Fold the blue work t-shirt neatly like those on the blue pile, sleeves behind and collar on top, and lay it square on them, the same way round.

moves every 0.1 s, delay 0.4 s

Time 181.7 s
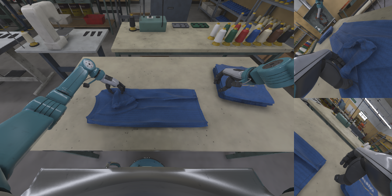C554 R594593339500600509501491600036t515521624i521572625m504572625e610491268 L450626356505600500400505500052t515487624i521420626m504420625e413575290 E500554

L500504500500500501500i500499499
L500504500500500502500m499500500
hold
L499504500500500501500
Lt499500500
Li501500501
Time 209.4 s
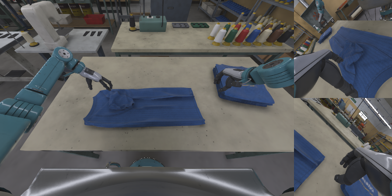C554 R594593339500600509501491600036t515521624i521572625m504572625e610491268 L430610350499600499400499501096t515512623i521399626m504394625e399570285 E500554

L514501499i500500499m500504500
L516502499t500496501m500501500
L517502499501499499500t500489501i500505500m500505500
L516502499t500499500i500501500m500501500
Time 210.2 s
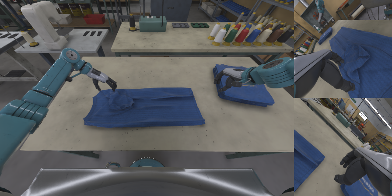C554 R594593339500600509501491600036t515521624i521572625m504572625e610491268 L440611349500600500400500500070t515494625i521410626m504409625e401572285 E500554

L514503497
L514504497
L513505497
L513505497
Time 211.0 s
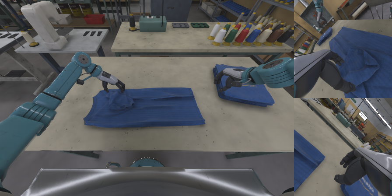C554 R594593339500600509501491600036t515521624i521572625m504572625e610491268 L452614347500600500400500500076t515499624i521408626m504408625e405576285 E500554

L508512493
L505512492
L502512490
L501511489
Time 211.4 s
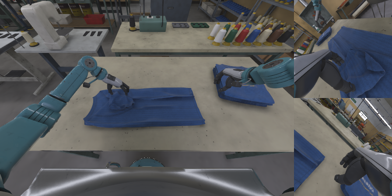C554 R594593339500600509501491600036t515521624i521572625m504572625e610491268 L458618346500600500400500500076t515499624i521408626m504408625e407578284 E500554

L501507488
L501503486
L501501485
L501500485e489501490
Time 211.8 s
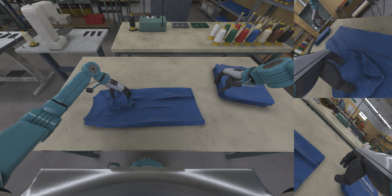C554 R594593339500600509501491600036t515521624i521572625m504572625e610491268 L460623342500600500400500500076t515499624i521408626m504408625e407581282 E500554

L500501484
L500501483
L500501483
L500500484
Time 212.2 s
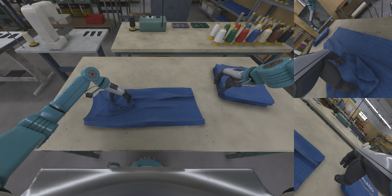C554 R594593339500600509501491600036t515521624i521572625m504572625e610491268 L460624336500600500400500500076t515499624i521408626m504408625e404584277 E500554

L500500484
L501500483
L501501483
L501501483
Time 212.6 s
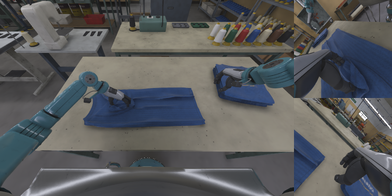C554 R594593339500600509501491600036t515521624i521572625m504572625e610491268 L460625329500600500400500500076t515499624i521408626m504408625e400585273 E500554

L500501483
L500501482
L501500484
L501500485
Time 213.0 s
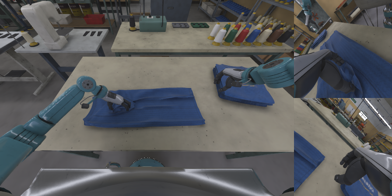C554 R594593339500600509501491600036t515521624i521572625m504572625e610491268 L461625322500600500400500500076t515499624i521408626m504408625e397585268 E500554

L500500487
L500498489
L500492491
L500486492
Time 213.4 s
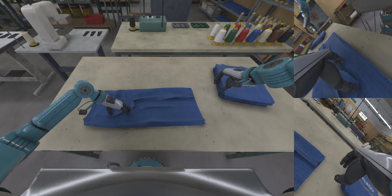C554 R594593339500600509501491600036t515521624i521572625m504572625e610491268 L461625315500600500400500500076t515499624i521408626m504408625e393586263 E500554

L499485494
L498486497500499500500
L497488499500497500500
L495488500500496500500
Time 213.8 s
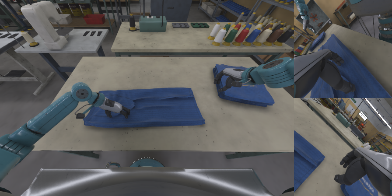C554 R594593339500600509501491600036t515521624i521572625m504572625e610491268 L461623310500600500400500500076t515499624i521408626m504408625e391585260 E500554

L493489501500497500500
L492489501500497500500
L491490502500496500500
L490490503500496500500
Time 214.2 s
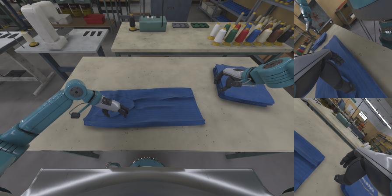C554 R594593339500600509501491600036t515521624i521572625m504572625e610491268 L460617309500600501400500497076t515499624i521408626m504408625e389583260 E500554

L488490504500497500500
L486490506500497500500
L485491507499496500500
L485492508500496500500
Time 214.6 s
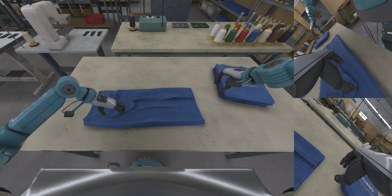C554 R594593339500600509501491600036t515521624i521572625m504572625e610491268 L456612309500600501400500492076t515499624i521408626m504408625e386580259 E500554

L485494509500497500500
L486495508500498500500
L489496507500498500500
L492497505
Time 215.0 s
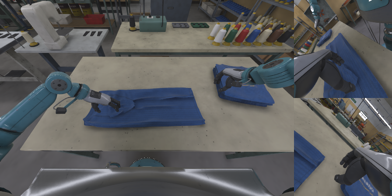C554 R594593339500600509501491600036t515521624i521572625m504572625e610491268 L450608312500600500401500486076t515499624i521408626m504408625e383577258 E500554

hold
hold
hold
R501500500
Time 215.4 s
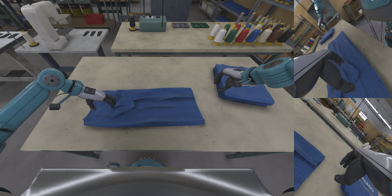C554 R594593339500600509501491600036t515521624i521572625m504572625e610491268 L445606315500600500401500483076t515499624i521408626m504408625e381575258 E500554

R504498500501501500500
R510495500503502499500 L500500501
R517492499504504498500e512502485
R524490497505506497500e518505478 L500500500
R529489495505507497500e521508473
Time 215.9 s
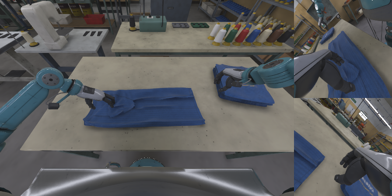C554 R595593339500600509501491600036t515521624i521572625m504572625e610491268 L445606315500600500401500483076t515499624i521408626m504408625e381574258 E500554

R531491491505508497500e524513469
R530495488504508497500e526519466
R527501485502508498500e527526464
R519508482500507499500e526534466
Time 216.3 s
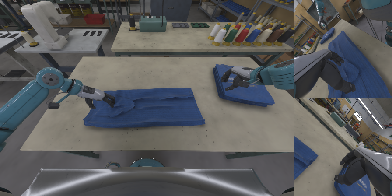C554 R603589338504599515507485599036t515521624i521572625m504572625e615492262 L445606316500600500401500483076t515499624i521408626m504408625e381574258 E500554

R508515481497504500500e523541471
R495521482494500502500e520548476
R479525485492495504500e516554484
R462525488490490505500e512557492
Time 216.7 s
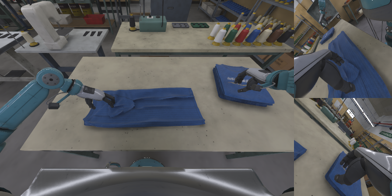C554 R615588333509598519518480596036t515521624i521572625m504572625e626500248 L444606316500600500401500483076t515499624i521408626m504408625e381574258 E500554

R447522491490483505500e507559502
R435516493490476506500e501557511
R426508494492470506500e495552521
R423501493494466504500e490546529
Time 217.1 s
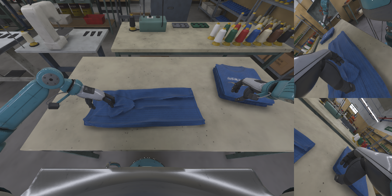C554 R610597325504599510516489598036t515521624i521572625m504572625e634520237 L444606316500600500401500483076t515499624i521408626m504408625e381574258 E500554

R423493491497463503500e486538535
R426488488499462502500e484530537
R434484486501462501500e482523537
R443482484503464500500e481516535
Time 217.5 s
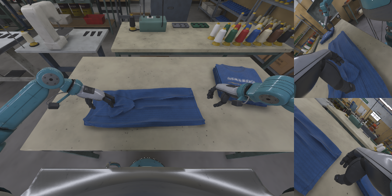C554 R581603322495600497480502598036t515521624i521572625m504572625e635544241 L444606316500600500401500483076t515499624i521408626m504408625e381574258 E500554

R452483483504467500500e482511531
R462485484504472499500e484507527
R472488487504477499500e487503522
R481491490503483500500
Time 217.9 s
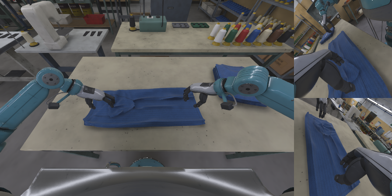C554 R551598316497600493431502572036t515521624i521572625m504572625e628558257 L445606316500600500401500483076t515499624i521408626m504408625e381574258 E500554

R489495494502490500500
R495498497
hold
hold
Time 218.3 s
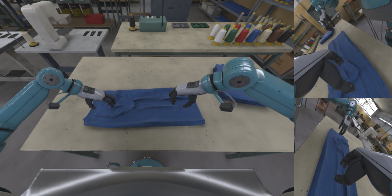C554 R536592310500600499408500540036t515521624i521572625m504572625e621561269 L445606316500600500401500483076t515499624i521408626m504408625e381574258 E500554

R501500501
B501495500
B504484500
B507470500
B509458500
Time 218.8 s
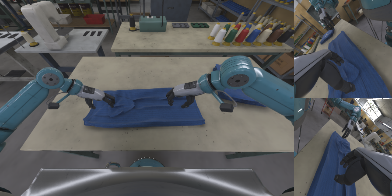C554 R534591309500600500406500535036t515521624i521572625m504572625e619561271 L445606316500600500401500483076t515499624i521408626m504408625e381574258 E500554

B511449501
B512444501
B512442500
B512443500
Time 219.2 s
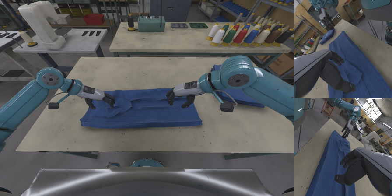C554 R535591309500600500406500535036t515521624i521572625m504572625e620561271 L445606316500600501401500483076t515499624i521408626m504408625e382574258 E500554

B512447501
B510455501
B507465500
B505477500
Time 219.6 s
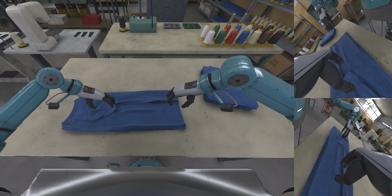C554 R534591309500600500406500535036t515521624i521572625m504572625e620561271 L444606316500600500401500483076t515499624i521408626m504408625e381574258 E500554

B502490500
hold
hold
hold
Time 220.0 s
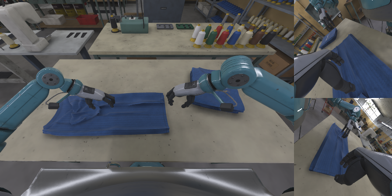C554 R534591309500600500406500535036t515521624i521572625m504572625e619561271 L444606315500600500401500483076t515499624i521408626m504408625e380574258 E500554

hold
hold
hold
R498501499500499500500t500498500i500502500m500502500 L505500502t500498500m500502500
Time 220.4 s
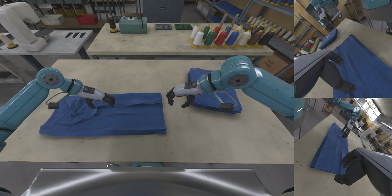C554 R535591309500600500406500535036t515521624i521572625m504572625e620561271 L445606316500600501401500483076t515499624i521408626m504408625e381574258 E500554

R496503498500498500500t500493500i500507500m500508500 L512500506500501500500t500494500i500503500m500505500
R494505497500497500500t500488500i500512500m500512500 L518500509500502500500
R492507496500496500500 L523500511500503500500t500495500i500503500m500505500
R490509495500495500500 L529500514500504500500t500496500i500504500
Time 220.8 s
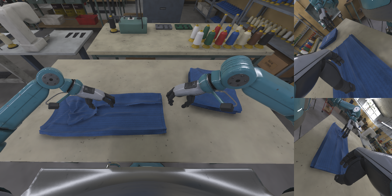C554 R535591309500600500406500535036t515521624i521572625m504572625e620561271 L445606316500600500401500483076t515499624i521408626m504408625e381574258 E500554

R489510494500495500500 L534500516500504500500
R489510494500494500500 L536500517500504500500t499500500i500499500
R488511494500494500500 L536500517500504500500t500495500i500502500m500502500
R488512495500494500500 L535500516500504500500t500499500i500501500m500501500
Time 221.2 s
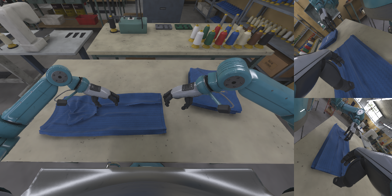C554 R532593308500600500405500531056t515512624i521583626m504583625e618563272 L452606319500600500401500486066t515493624i521411626m504413625e386577264 E500554

R488512494500494500500 L535500516500504500500t500497500i500501500m500501500
R489512494500494500500 L536500516501503499500t500502500i500501500m500499500
R489512495500495500500 L535500516501503499500
R490513495500495501500 L535502515
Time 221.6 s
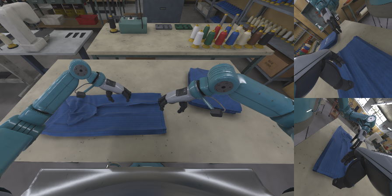C554 R527597305500600500403500523060t515509624i521584625m504584625e615566274 L466606326500600500400500492062t515491624i521413626m504415625e399580276 E500554

R490514495500495501500 L535505516
R490515496500496501500 L535508515501501499500
R489514496500496501500 L534510515
R489514495500496500500 L534512515500501499500
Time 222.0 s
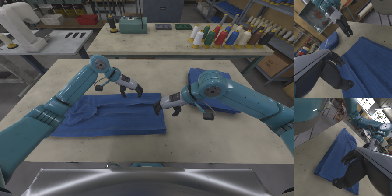C554 R522602303500600500401500514060t515509624i521584625m504584625e611570276 L482606333500600500400500497060t515490624i521415626m504415625e412580286 E500554

R490515495500496500500 L533514514
R492514497500496501500 L530513513501501500500
R493512497500497501500 L525511511
R495509498 L519508508501501499500
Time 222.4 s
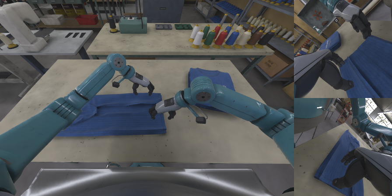C554 R518608301499600500400499508060t515509624i521584625m504584625e608574276 L497609339501600500400501499061t515491624i521415626m504415625e426579292 E500554

R496506498500499500500 L513506505
R498503499 L507503503
hold
hold
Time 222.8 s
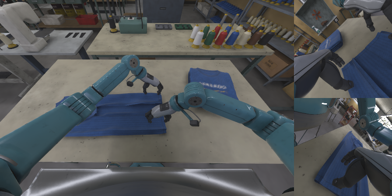C554 R514614299498600500400498502060t515509624i521584625m504584625e605577276 L509614345501600500400501500061t515491624i521415626m504415625e439576295 E500554

hold
R500504499 L500505500
R500509499500499500500 L501509501
R501511499 L501511501
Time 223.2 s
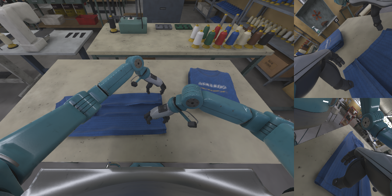C554 R513616299498600500400498501060t515509624i521584625m504584625e604578276 L513616346502600500400502501061t515491624i521415626m504415625e443575296 E500554

R501511499 L501510501
R501511499501500500500 L501510500
R501510499 L501511500
R501510499 L501511500500499501500
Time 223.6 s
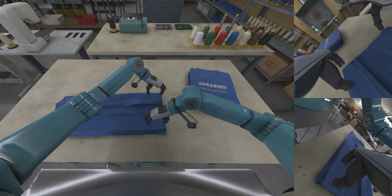C554 R513619299498600500400498500060t515509624i521584625m504584625e604579276 L513619347502600500400502501061t515491624i521415626m504415625e443576296 E500554

R501510499 L501510501
R500507499 L500506501
L500502500
hold
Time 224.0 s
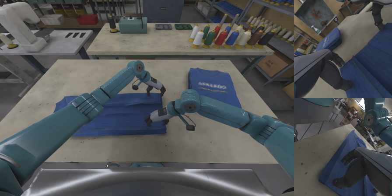C554 R513623298498600500400498500060t515509624i521584625m504584625e604580274 L514623347502600500400502501061t515491624i521415626m504415625e445577295 E500554

hold
hold
hold
R500501500 L500502500
R500502500 L500503500
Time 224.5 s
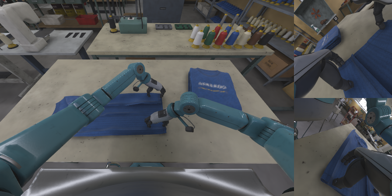C554 R513625298498600500400498500060t515509624i521584625m504584625e604581273 L514625347501600500400501500061t515491624i521415626m504415625e446577294 E500554

R500504500 L500504500
R500504500 L500504500
R500504500 L500504500
R500503500 L500504500
R500503500
hold
